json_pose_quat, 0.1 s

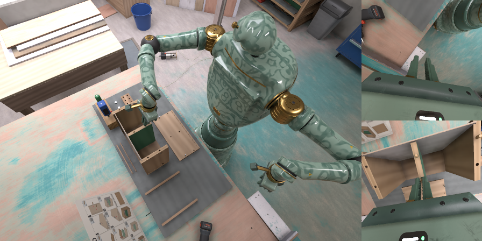R 530 -117 313, 26 -1 -97, -2 -100 0, 6. L 250 407 321, 0 0 -100, -91 -41 0, 18. Base. Camera 651 315 1183, -28 -35 -89, -83 56 4
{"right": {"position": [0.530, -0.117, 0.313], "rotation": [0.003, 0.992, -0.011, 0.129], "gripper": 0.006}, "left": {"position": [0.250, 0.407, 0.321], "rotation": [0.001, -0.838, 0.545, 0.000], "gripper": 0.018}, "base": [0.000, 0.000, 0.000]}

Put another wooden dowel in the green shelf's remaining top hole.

{"right": {"position": [0.529, -0.117, 0.306], "gripper": 0.000}}
